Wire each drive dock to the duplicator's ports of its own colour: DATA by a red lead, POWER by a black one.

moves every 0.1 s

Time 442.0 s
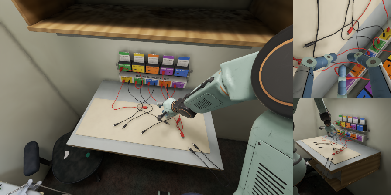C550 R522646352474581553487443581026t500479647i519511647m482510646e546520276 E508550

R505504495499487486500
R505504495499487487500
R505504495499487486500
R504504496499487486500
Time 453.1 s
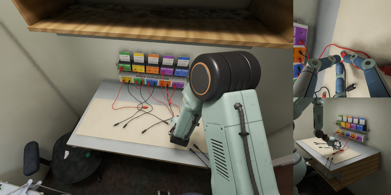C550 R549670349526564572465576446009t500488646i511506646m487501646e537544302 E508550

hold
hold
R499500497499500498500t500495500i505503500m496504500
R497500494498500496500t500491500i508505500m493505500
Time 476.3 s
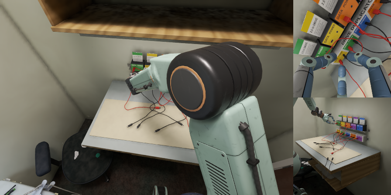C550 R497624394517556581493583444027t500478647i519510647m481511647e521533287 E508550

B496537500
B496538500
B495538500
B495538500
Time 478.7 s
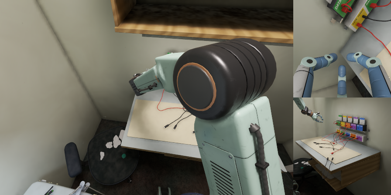C550 R502625391516559579499580441020t500481645i516509645m485509645e525530285 E508550

R539508475489490494500t500508497i490494495m510494495
R540509474489490495500t500497501i503502502m496502502
R540509474490490495500t500496502i505503503m494503503
R542509473490491496500
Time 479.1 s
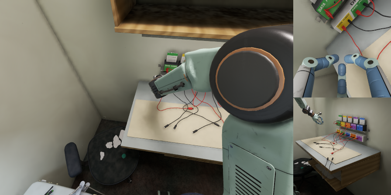C550 R517628381510568572513571431013t500484645i512507644m488506644e535523279 E508550

R542509473490492497500t500499501
R542510472490492497500
R541510473491492497500
R542510473491492498500
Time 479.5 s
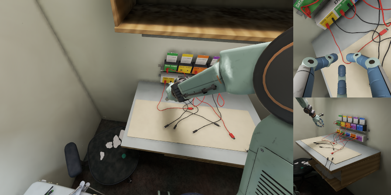C550 R537633367504578562527559424022t500481646i516509646m483509646e545518273 E508550

R543511473491493499500
R544512471491494500500
R546512470492494501500
R545512470493495502500
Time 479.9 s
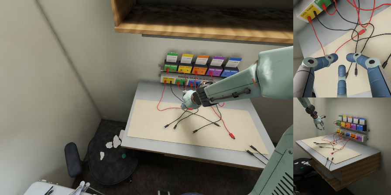C550 R553637356498585553534550421022t500481646i516509646m483509646e553516268 E508550

R544512471494495502500
R545513470495496502500
R545512470495497503500
R544511471496497504500
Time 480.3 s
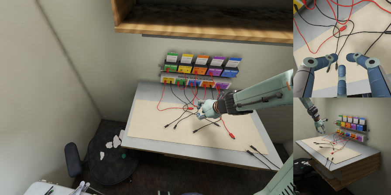C550 R574642342490589545538545419022t500481646i516510646m483509646e561516266 E508550

R544511471497497505500
R544511471497498505500
R543511471498498505500
R543511471500498506500
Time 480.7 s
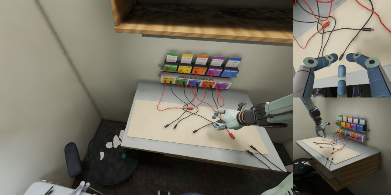C550 R593647329481589542537546419022t500481646i516510646m483509646e573519266 E508550

R543511471501498506500
R544511471502498506500
R544511471503498506500
R544511470504498506500
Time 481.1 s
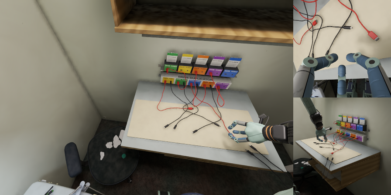C550 R612651316471585544535552422022t500481646i516510646m483509646e590525264 E508550

R544511470506498505500
R544511470507497504500
R544512470508496504500
R542515472509495503500
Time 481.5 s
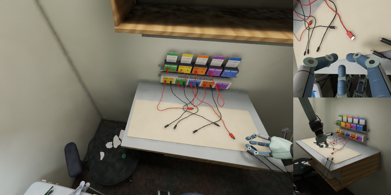C550 R630655303463577552534563430022t500481646i516510646m483509646e608534258 E508550

R541519472509494502500
R536523475509494502500
R530526480509493502500
R523526485508493502500
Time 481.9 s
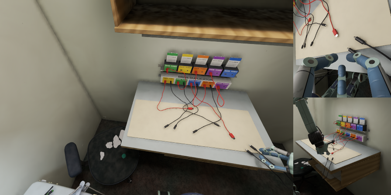C550 R644663294457569557538572441022t500481646i516510646m483509646e625550251 E508550

R518523489506494501500
R509514494503497500500
hold
R500500500
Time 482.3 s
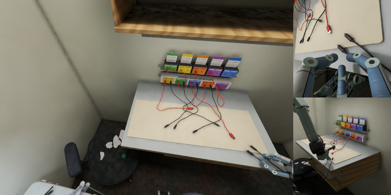C550 R650671290451564559541577450022t500481646i516510646m483509646e631560248 E508550

R500500500500500500500
hold
hold
R493502509500499500500
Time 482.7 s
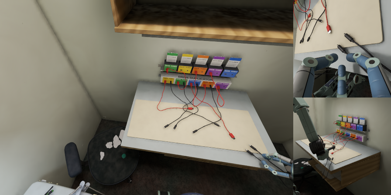C550 R650671290451564559541577450022t500481646i516510646m483509646e631560248 E508550

R486505518
R485507521500498500500
R487507517
R490509512
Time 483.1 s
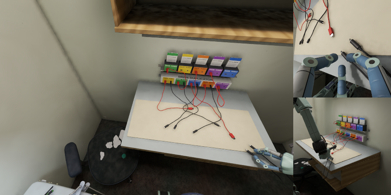C550 R645674297450564558542577451022t500481646i516510646m483509646e630561254 E508550

R493510508
R497509504
R499508501
R500507500
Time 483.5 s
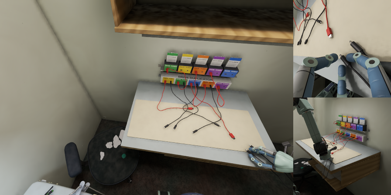C550 R643678299450564558542577451022t500481646i516510646m483509646e630563256 E508550

R500506500
R500504500
hold
Ri501505502
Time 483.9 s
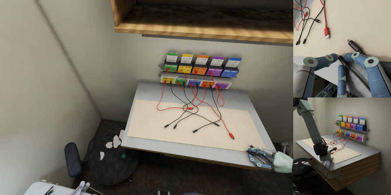C550 R643679299450564558542577451020t500481646i515505645m483509646e631564256 E508550

Ri502506502
Ri502507502
Ri502508503
Ri503509503
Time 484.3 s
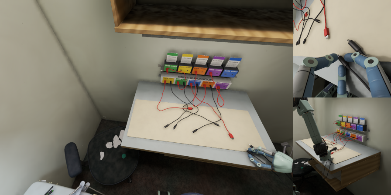C550 R643679299450564558542577451020t500481646i515505645m483509646e631564256 E508550

Ri503510503
Ri498502501m503499500
Rm519490490
Ri482493491m520489488
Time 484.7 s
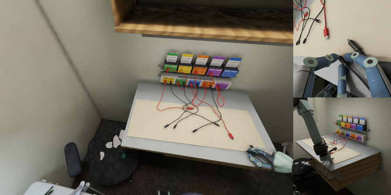C550 R643679299450564558542577451016t500481646i514505646m489506645e631564256 E508550

Ri478492486m519489487
Rm520492484
Rm522496484
Ri480496488m522499485
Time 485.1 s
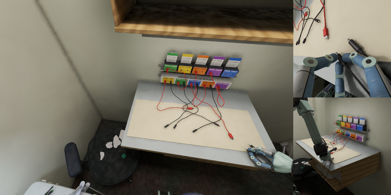C550 R643679299450564558542577451011t500481646i513501644m492497640e631564256 E508550

Rm522499486
hold
Rt500501500
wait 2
R500498500
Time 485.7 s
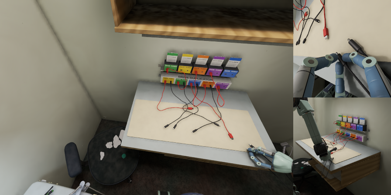C550 R643679299450564558542577451011t500481647i513501644m492498640e631564256 E508550

R500496500
R500492500
R500489500
R500486500
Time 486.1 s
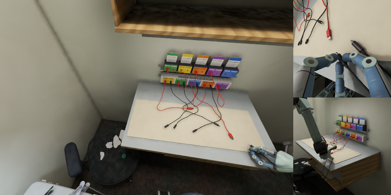C550 R643675299450564558542577451011t500481647i513501644m492498640e630562255 E508550

R500483500
R500482500
R500484500
R500490500
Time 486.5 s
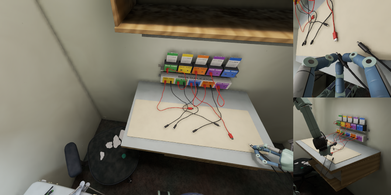C550 R643668299450564558542577451011t500481647i513501644m492498640e627556255 E508550

hold
hold
hold
Rt500499500i484499494m515500494
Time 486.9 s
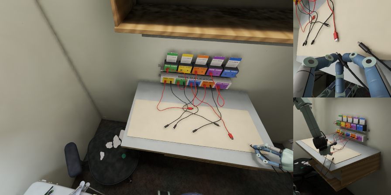C550 R643668299450564558542577451011t500481647i513501644m492498640e627556255 E508550

Ri478495487m520498489
Rt500500499
Rt500501500m520498489
hold
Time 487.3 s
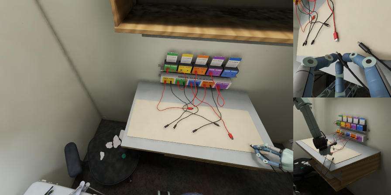C550 R643668299450564558542577451011t500481646i513502644m493497641e627556255 E508550

hold
Rm519499489
hold
hold
R500495514499503498500
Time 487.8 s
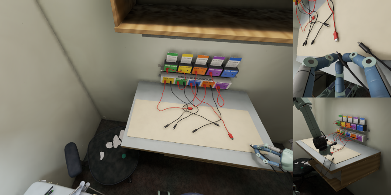C550 R643668300450564558541576451011t500481647i513502644m493497641e627556255 E508550

R500491530497506496500
R500489540496508496500
R500489544496509496500
R501489546497510495500
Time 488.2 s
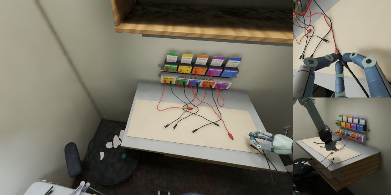C550 R644663318462571560539571441011t500481647i513502644m493497641e620550262 E508550

R500490546498511496500
R499493546499511497500
R500494547499511497500
R500495546499512497500
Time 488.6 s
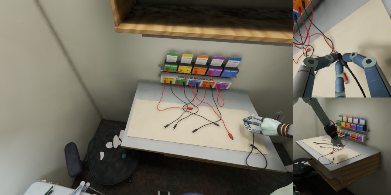C550 R644660338475574563532568434011t500481647i513502644m493497641e612547271 E508550

R500495546500512498500
R499495547501512498500
R498496547501512499500
R497497547501513499500
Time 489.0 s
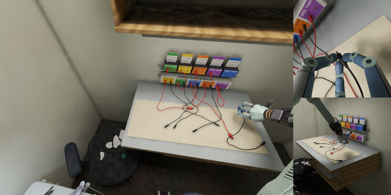C550 R644659356486574566523567430011t500481647i513502644m493497641e606548280 E508550

R496499547502513500500
R493500547502513501500
R493501546502513501500
R493503547503513502500
